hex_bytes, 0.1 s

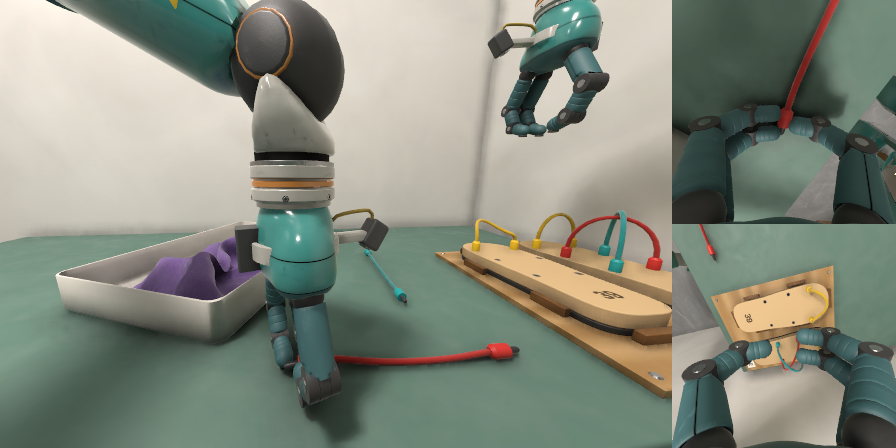R 291 -59 341, 0 100 1, 6 -1 100, 24, tips 0 -21 130, 12 20 131, -12 20 131. L -31 166 168, 0 100 0, 39 0 -92, 7, tips 0 13 128, 12 -11 130, -12 -11 129. Base. Camera 160, 0 20 98, 100 0 0

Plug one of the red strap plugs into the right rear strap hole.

800800800800800800D008008008008008008008008008008027FE786800800800FFF800800800800800800800800800800800800
